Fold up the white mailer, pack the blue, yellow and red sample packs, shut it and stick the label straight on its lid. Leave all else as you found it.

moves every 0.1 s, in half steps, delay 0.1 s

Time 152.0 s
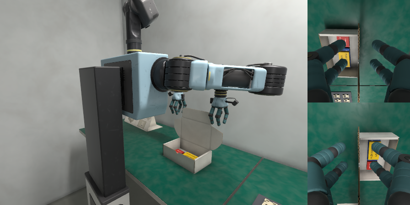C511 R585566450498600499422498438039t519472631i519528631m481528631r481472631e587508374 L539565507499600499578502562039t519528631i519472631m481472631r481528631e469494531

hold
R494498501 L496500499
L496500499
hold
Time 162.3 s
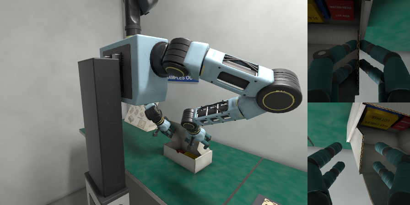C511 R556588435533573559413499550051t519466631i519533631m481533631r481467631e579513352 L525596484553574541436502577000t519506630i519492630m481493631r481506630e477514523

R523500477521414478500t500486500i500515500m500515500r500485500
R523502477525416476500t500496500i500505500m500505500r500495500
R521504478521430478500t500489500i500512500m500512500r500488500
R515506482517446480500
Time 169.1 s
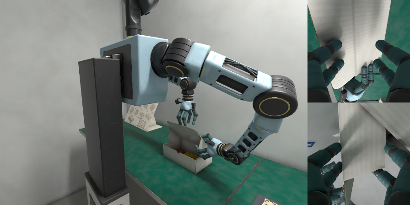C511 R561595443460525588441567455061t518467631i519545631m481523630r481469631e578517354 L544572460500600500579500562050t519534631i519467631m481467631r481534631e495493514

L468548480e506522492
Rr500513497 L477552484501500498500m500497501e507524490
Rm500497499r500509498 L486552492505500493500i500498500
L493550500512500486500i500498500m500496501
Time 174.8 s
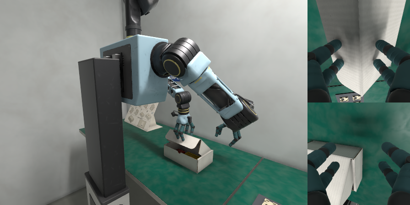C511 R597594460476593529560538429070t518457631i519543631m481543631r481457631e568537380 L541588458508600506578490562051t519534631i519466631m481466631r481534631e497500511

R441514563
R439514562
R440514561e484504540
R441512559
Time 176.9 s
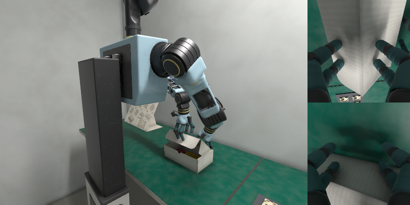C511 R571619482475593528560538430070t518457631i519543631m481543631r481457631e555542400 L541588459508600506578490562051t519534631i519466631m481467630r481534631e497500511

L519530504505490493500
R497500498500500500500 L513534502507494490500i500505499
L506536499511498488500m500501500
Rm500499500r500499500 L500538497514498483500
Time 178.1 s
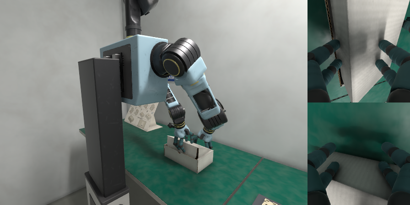C511 R570619481475593528561538430070t518457631i519543631m481543631r481457631e555543398 L542602457528593524570463561060t519539631i519463631m481462631r481539630e501509502

L489508492494500505500t500509500i500491501m500492501r500508501
L486508488493500507500t500504500i500493500m500496500
Rr500500499 L487514491493500507500i500496500
L487520491491500509500i500501499m500502500r500499500
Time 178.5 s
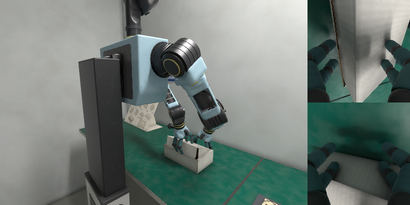C511 R570619481475593528561538430070t518457631i519543631m481543631r481457631e555543398 L540603455525594521571467562079t519550631i519454631m481454631r481550631e501510502

L489526492490500510500t500494501i500508500m500508501r500489501
L490526493490500510500t500492501i500510500m500510501r500487501
L492524494490500510500m500508500
Rr500500501 L493522495490500510500t500492500i500506500m500506500r500488500
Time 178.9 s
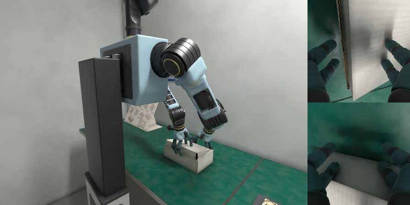C511 R570619481475593528561538430070t518457631i519543631m481543631r481457630e555543398 L539607454520597517573474563069t519546631i519461631m481461632r481545631e500512502

L495518497t500493500i500504500m500504500r500489500
L495516497t500496500i500501500m500501500r500494500
Lt500500499i500497500m500497500r500498500
L496506499499500502500t500502500i500495500m500495500r500501500
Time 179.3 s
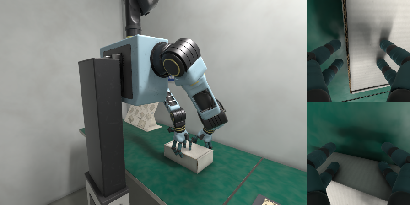C511 R570619481475593528561538430070t518457631i519543631m481543631r481457631e555543398 L538609454516598514574478564059t519540631i519465631m481465632r481540631e499513502

L497504500t500503500i500494500m500494500r500502500
Lt500503500i500495500m500495500r500502500
Li500496500m500496500r500502500
Lt500502500i500497500m500497500
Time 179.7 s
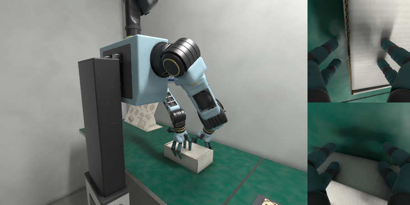C511 R570619480475593528561538430070t518457631i519543631m481543631r481457631e555543398 L538610453516598514574479564067t519543631i519460631m481459632r481542631e499514502

R501486498 L499474509498500503500i500497500m500497500r500503500
R508462499 L496424519497500505500e497442535
R516440499 L492376536494500508500t500501500e483412562
R520426499 L484350550493500510500t500502500i500498500m500498500r500502500
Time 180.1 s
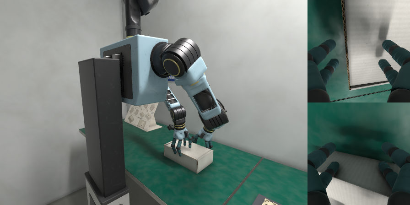C511 R571616480475593528561538430070t518457631i519543631m481543631r481457631e555543397 L538604455515598512574481564072t519544631i519456631m481456632r481544631e499511504

R519408491e534484475 L476346566492500511500i500498500r500502500
R517382475 L469350579492500511500
R514362456 L462356588493500510500
R513352436 L458364598493500510500
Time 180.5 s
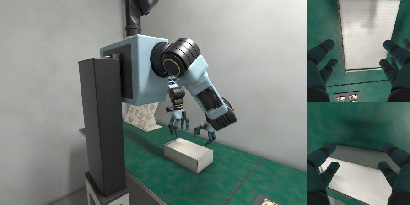C511 R574600479476593529561537430070t518457631i519543631m481543631r481457631e560541392 L535580466510599508575488565075t519546631i519455631m481455632r481546631e492495517

R514354422 L453372604493500510500
R515358410 L448378612492500511500
R515366398 L444386617492500511500
R515374388 L441392622492500511500e368458531
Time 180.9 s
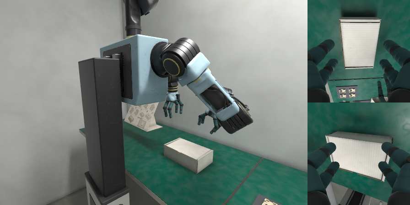C511 R577574464477593530561538430070t518457631i519543631m481543631r481457631e567538376 L526557486504600503575495565075t519546631i519454631m481455632r481546631e468481531

R515384378 L449414604493500510500t500498500i500503500m500502500r500496500
R514390373e524458404 L467446565t500492500i500511500m500510500r500488500
R514398366e524438390 L484474530t500495500i500505500m500503500r500495500
R516406359e519422379 Lt500499500i500500499m500499500r500499500
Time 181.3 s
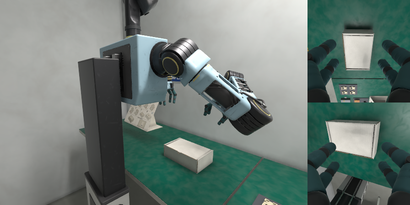C511 R579555445477593530561538430070t518457631i519543631m481543631r481457631e571531359 L520546499501600499576500565064t519541631i519461631m481460632r481539631e453477534

R514426380e511428395 Lt500499500i500499500m500500499r500502500
R507452421 Lr500501500
Lt500499500
hold
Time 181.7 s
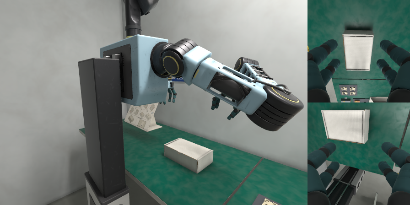C511 R581546429476593529561538430070t518457631i519543631m481543631r481457631e572522345 L520545499500600500576500565065t519540631i519459631m481460631r481540631e453477534

hold
L497500500
hold
L501502496498494496500
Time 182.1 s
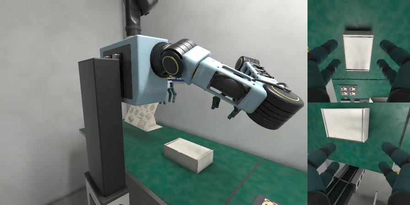C511 R581546429475593528561538430070t518457631i519543631m481543631r481457631e572522345 L520546499500600500576500566064t519540631i519460631m481460631r481540631e453477534

L512512496493482490500
L527524500482460477500
L543536506469436464500e454550509
L554544514457412453500e435566508
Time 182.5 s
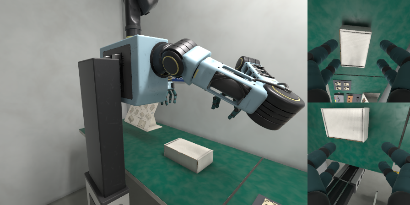C511 R581546429475593529561538430070t518457631i519543631m481543631r481457631e572522345 L525549499510599493563499578064t519540631i519460631m481460631r481540631e450481535

Re500500503 L559546532445390446500e412576504
L552542554432372440500e393574493
L534534583423360436500e372566481
L506526609417358434500e358556466
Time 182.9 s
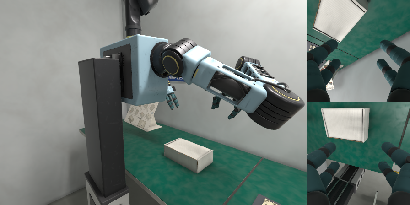C511 R581546429475593529561538430070t518457631i519543631m481543631r481457631e572522345 L534555504543588480513515598064t519540631i519460631m481460631r481540631e441490536

L467514626412364433500
L429502631411378435500
L396488620414398434500
L374476595421420439500
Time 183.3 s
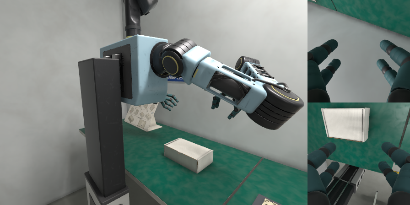C511 R581546429475593529561538430070t518457631i519543631m481543631r481457631e572522345 L531557524581558492461564566064t519541631i519460631m481460631r481540631e418496530

Re500502503 L366464569428442446500e409440438
L369458537435464454500e433430446
L381456512442482464500e455424456
L403460495451494473500
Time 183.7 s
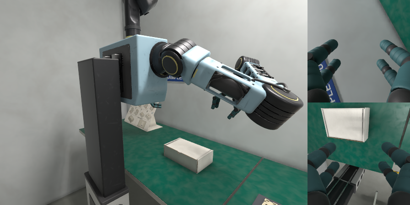C511 R581545429475593529561538430070t518457631i519543631m481543631r481457631e572522346 L508550536596529503471594517064t519541631i519460631m481460631r481540631e399485518

L428466488462502481500
L454478489476504488500
L476488493487504494500
hold
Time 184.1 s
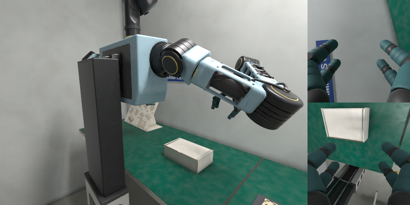C511 R581546429475593528561538430070t518457631i519543631m481543631r481457631e572522346 L499546534598522498479598501064t519541631i519460631m481460631r481540631e397478515

hold
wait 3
L498498496
L499498494
hold
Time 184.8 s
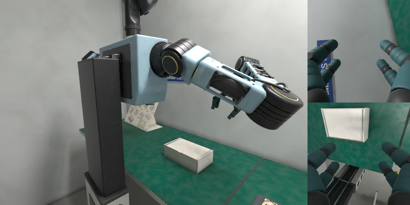C511 R581546429475593528561538430070t518457631i519543631m481543631r481457631e572522346 L499545534598521498479598500064t519541631i519460631m481460631r481540631e397478514

hold
hold
hold
B499505505
B497514515
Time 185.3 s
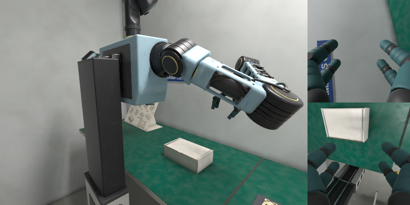C511 R581546429475593528561538430070t518457631i519543631m481543631r481457631e572522346 L499545534598521498479598501064t519541631i519460631m481460631r481540631e397478514

B494525526
B490535537
B488544546
B486551554
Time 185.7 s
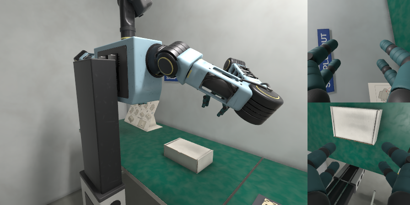C511 R567546449472593526567538436070t518457631i519543631m481543631r481457631e566522365 L475545544597521508479598498064t519541631i519460631m481460631r481540631e375478515

B484557560
B482561564
B481562566
B481562566
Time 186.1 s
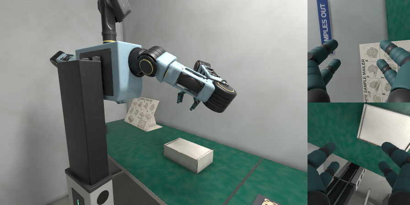C511 R537546480468593520578538449070t518457631i519543631m481543631r481457631e552522397 L430545558595521525480598495064t519541631i519460631m481460631r481540631e337478511

B482560564
B484557561
B486552555
B488545547
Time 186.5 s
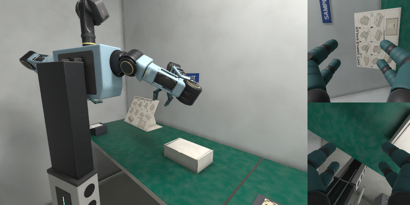C511 R506545502466593515585537462070t518457631i519543631m481543631r481457631e537522419 L388545562590521539481598492064t519541631i519460631m481460631r481540631e309478503

B490536538
B493526528
B496516517
hold
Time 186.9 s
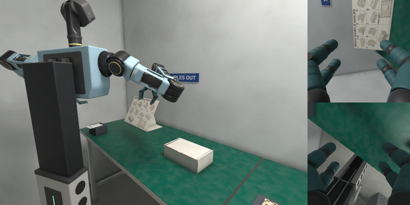C511 R485545514465593512588537471070t518457631i519543631m481543631r481457631e522522436 L361545562585521548482598490064t519541631i519460631m481460631r481540631e286478493

hold
hold
hold
hold
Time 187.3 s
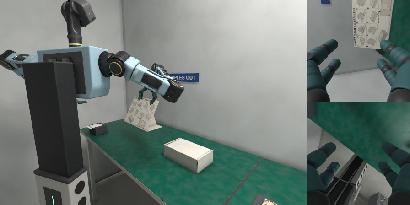C511 R486546514464593512588538471070t518457631i519543631m481543631r481457631e521522438 L362545562585521548482598490064t519541631i519460631m481460631r481540631e284478492

hold
hold
hold
hold
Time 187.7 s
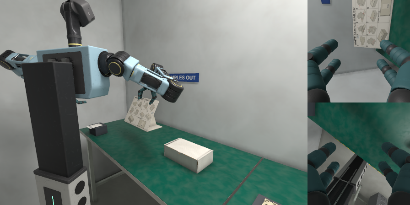C511 R485545514464593512588538471070t518457631i519543631m481543631r481457631e521522438 L360545562585521549482598490064t519541631i519460631m481460631r481540631e284478492

L496530491t500499500i500501500m500502500r500498500
L488564483500498500500t500495500i500507500m500508500r500493500
L479602477i500504500m500505500r500496500
L475624474t500495500i500505500m500505500r500495500
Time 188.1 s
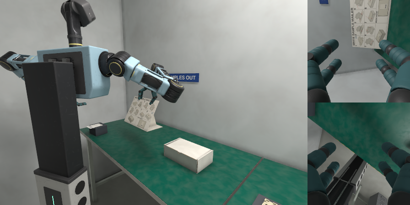C511 R485546514464593512588538471070t518457631i519543631m481543631r481457631e521522438 L359553560585521549482598490057t519537631i519463631m481464631r481536631e284482495

L475638474500498500500t500495500i500504500m500503500r500496500
L478644475501496502500i500506499m500506499r500493499
L482646475t500496500i500504500m500504500r500496500
L484646479499496503500i500503500r500497500
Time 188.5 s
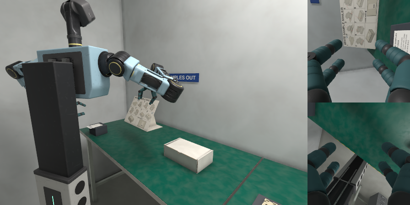C511 R485546514464593512588538471070t518457631i519543631m481543631r481457631e521522438 L355576557584520550483598490048t519532631i519468631m481469630r481531631e287496504

L488646481499496503500t500492499i500510499m500510499r500490499
L491642484t500495500i500505500m500504501r500495500
L495620489499496503500t500495500i500505500m500504500r500495500
L497592493t500499500i500502500m500501500
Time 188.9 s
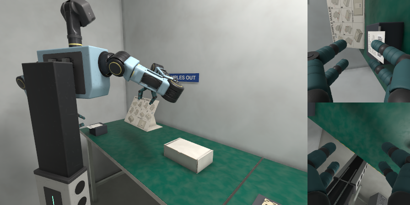C511 R485546514464593512588538471070t518457631i519543631m481543631r481457631e521522438 L354599554584520551483598490035t519526631i519474631m481474631r481525631e294515509

L498556496t500494499i500509498m500509498r500491498
Lt500498500i500502500m500502500r500498500
Lt500495499i500508498m500507499r500492498
L501500497500498500500t500501501i500498501m500498501r500502501
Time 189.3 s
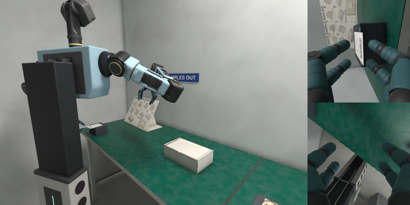C511 R485546514464593512588538471070t518457631i519543631m481543631r481457631e521522438 L353606554583521551482598489027t519523631i519479630m481479630r481521630e298521509

hold
hold
L500498500
L508508509t500497500i500503500m500502500r500497500
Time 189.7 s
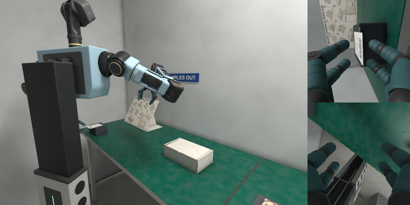C511 R485546514464593512588538471070t518457631i519543631m481543631r481457631e521522438 L353606554583521552483598489029t519523631i519478631m481477631r481522631e298521509

L525522526t500493498i500509498m500509498r500491498e527524517
L536526537t500497499i500504499m500503499r500497499
L537520539t500493498i500510497m500510497r500490497
L532508534t500502501i500497501m500498501r500503501
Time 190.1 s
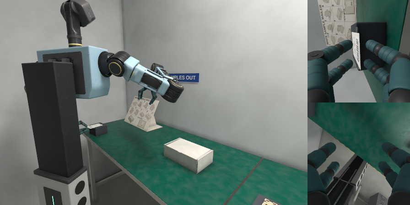C511 R485546514464593512588538471070t518457631i519543631m481543631r481457631e521522438 L357609558583520552483598489019t519519630i519483630m481482630r481517630e301524511

L528502529t500502501
L520498522m500495502
L512498512
hold
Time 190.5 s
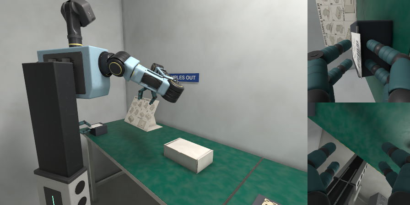C511 R485546514464593512588538471070t518457631i519543631m481543631r481457631e521522438 L362610563583520552483598489023t519520631i519481631m481481631r481519631e304526513

L503500501
Lt500495500i500504500m500505500r500496500
hold
L499498498t500495500i500505500r500496500
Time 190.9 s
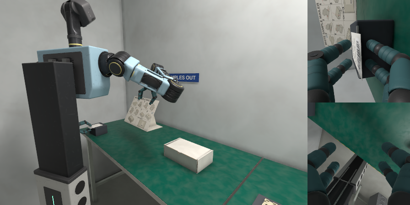C511 R485546514464593512588538471070t518457631i519543631m481543631r481457631e521522438 L362610563583521552483598489020t519518631i519482631m481482631r481518631e305527513

Lt500495500i500504500m500505500r500496500
Lt500495500i500504500m500505500r500496500
Lt500495500i500504500r500496500
Lt500495500i500504500m500505500r500496500
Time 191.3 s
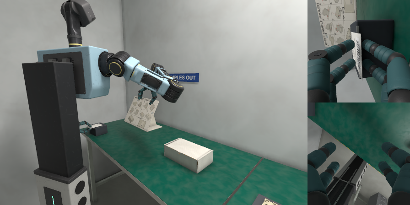C511 R485546514464593512588538471070t518457631i519543631m481543631r481457631e521522438 L362610563583521552482598489009t519512631i519486631m481488631r481514631e304526513

Lt500495500i500504500m500505500r500496500
Lt500495500i500504500m500505500r500496500
Lt500496500i500504500m500505500r500496500
Li500505500r500496500
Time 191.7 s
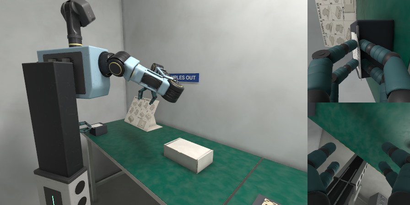C511 R485546514464593512588538471070t518457631i519543631m481543631r481457631e521522438 L362610563583521552482598489000t519506631i519491631m481493631r481509631e304526513

Li500499500m500500499r500496500
Lt500496498i500505498m500506497r500496498
Lt500491495i500512494m500513493r500490494
Lt500487493i500520490m500520490r500484491
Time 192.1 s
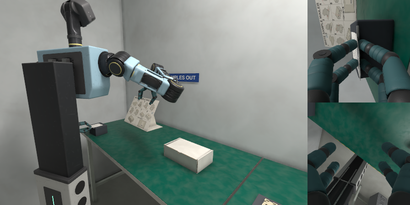C511 R485546514464593512588538471070t518457631i519543631m481543631r481457631e521522438 L362610563583521552482598489000t519505631i519491631m481493631r481506631e304526513

Lm500520489
Ri500499500 L498498496i500519490
Rt500504500i500493500m500493500r500506500 L498488495m500519490
Rt500505500i500495500m500495500r500504500 L494474492
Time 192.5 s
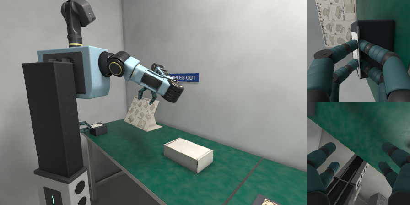C511 R485546514464593512588538471070t518457631i519543631m481543631r481457631e521522438 L362610563583521552483598489000t519504631i519493631m481494631r481506630e304526513

Rt500505500i500495500r500504500 L489452485
Ri500495500m500496500r500504500 L485428480m500517491r500483491
Rt500507499i500488499m500489499r500511499 L481398478m500511494r500477487
Rt500505500i500495500m500495500r500505500 L481380478
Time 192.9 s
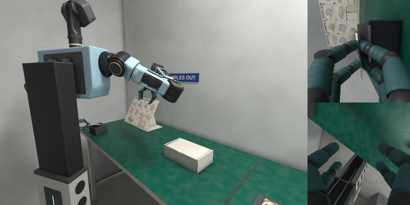C511 R485545514464593512588538471056t518463631i519535631m481536631r481464631e521522438 L360600561582521552482598489000t519504630i519493631m481498629r481509631e297517511

Rt500505500i500497500m500496500r500504500 L482366479
Rt500503500i500496500m500496500r500504500 L490366478
Rt500504500i500498500m500497500 L530390474500500500500m500513493r500480489
Ri500494499m500494499r500506499 L573424468497500499500
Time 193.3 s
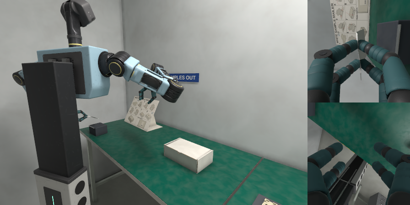C511 R485546514464593512588538471045t518469631i519530631m481530631r481470631e521522438 L358580558582522553481598488000t519504630i519493631m481497630r481508631e288500505

Rt500504500i500497500m500496500r500504500 L610456463496498500500
Rt500502500i500496500m500496500r500504500 L627476462496498500500
Rt500507499i500490498m500490498r500510498 L635486458496496500500
Rt500505500i500496500m500496500r500505500 L636492458495496502500e529552535
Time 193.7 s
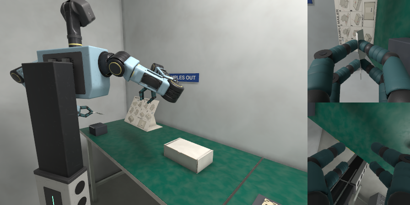C511 R485546514464593512588538471038t518472631i519526630m481526631r481474631e521522438 L375575553581523554481597486000t519504630i519493631m481497630r481508631e288499505

Ri500497501m500496501r500504501 L636496456495496502500e538566538
Rt500503500i500498501m500498501r500503501 L634498457495496502500e546572541
Rt500504501i500497501m500497501r500504501 L634500457495496502500
Rt500506500i500496500m500495500r500505500 L634500457493496503500m500512494r500479488
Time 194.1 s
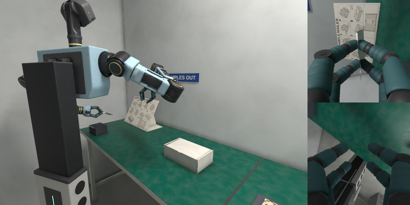C511 R485546514464593512588538471026t518478631i519520631m481520631r481480631e521522438 L399574545579525556481597482000t519504630i519493631m481497630r481508631e296513513

Rt500504500i500496500m500495500r500505500 L635500458493496503500
Rt500505500i500496500m500495500r500504500 L635500458493496503500
Rt500504500i500496500r500503500 L633502459495496502500
Rt500504499i500495498m500495498r500506498 L633502459495496502500e616578530
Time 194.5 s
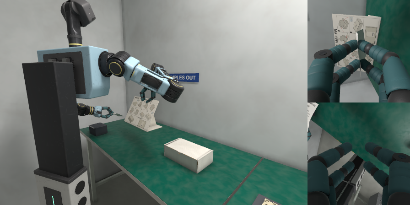C511 R485546514464593512588538471017t518483631i519517631m481515631r481485631e521522438 L419575540577528557481596479000t519504630i519493631m481497630r481508631e306524517

Rt500502500i500498500m500499500r500501500 L633502459495496502500
Rt500504499i500495498m500494498r500506498 L633502459493496503500
Rt500499501i500502501m500502501r500499501 L632502457493494503500
Rt500499501i500501501m500501501r500498501 L632502457493494503500
